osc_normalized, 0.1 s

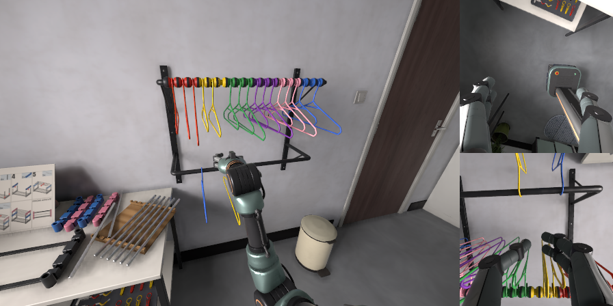R 640 -323 375, 93 -30 -19, 31 95 -2, 16, tips 0 -17 146, 12 16 147, -12 16 147. L 349 400 353, 0 -1 -100, 0 -100 1, 126, tips 0 75 145, 12 -74 147, -12 -74 147. Base. Head -30 23. Camera 133 -45 642, 80 -46 -39, -50 -87 0

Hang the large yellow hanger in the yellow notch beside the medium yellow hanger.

[0.055, -0.060, -0.130, 0.002, -0.009, -0.001, 0.74, 0.000, 0.000, 0.000, 0.000, 0.000, 0.000, 0.000, 0.000, 0.000, 0.000, 0.000, 0.000, 0.000, 0.000, 0.000, -1.00, 0.000, 0.000, 0.000, 0.000, 0.000, 0.000, 0.000, 0.000, 0.000, 0.000, 0.000, 0.000, 0.000, 0.000]
